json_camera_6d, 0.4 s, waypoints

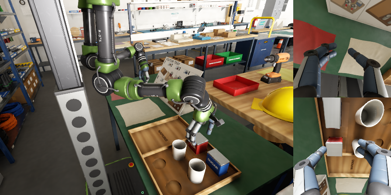R 220 156 639, 4 89 46, -86 27 -43, 79, tips 0 -49 146, 12 47 146, -12 47 146. L -16 -122 1178, 5 88 48, 55 37 -74, 27, tips 0 23 146, 12 -21 147, -12 -21 147. Base. Camera 579, -4 -88 -47
{"right": {"position": [0.220, 0.156, 0.639], "rotation": [0.506, 0.380, -0.775, -0.861, 0.268, -0.432], "gripper": 0.079, "thumb": [0.000, -0.049, 0.146], "index": [0.012, 0.047, 0.146], "middle": [-0.012, 0.047, 0.146]}, "left": {"position": [-0.016, -0.122, 1.178], "rotation": [0.831, -0.298, 0.469, 0.554, 0.374, -0.744], "gripper": 0.027, "thumb": [0.000, 0.023, 0.146], "index": [0.012, -0.021, 0.147], "middle": [-0.012, -0.021, 0.147]}, "base": [0.000, 0.000, 0.000]}

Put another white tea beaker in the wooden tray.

{"right": {"position": [0.275, 0.080, 0.773], "rotation": [0.795, 0.250, -0.552, -0.604, 0.399, -0.690], "gripper": 0.079, "thumb": [0.000, -0.049, 0.146], "index": [0.012, 0.047, 0.147], "middle": [-0.012, 0.047, 0.146]}, "left": {"position": [-0.016, -0.122, 1.178], "rotation": [0.831, -0.298, 0.469, 0.554, 0.374, -0.743], "gripper": 0.028, "thumb": [0.000, 0.023, 0.146], "index": [0.012, -0.022, 0.147], "middle": [-0.012, -0.022, 0.147]}, "base": [0.000, 0.000, 0.000]}
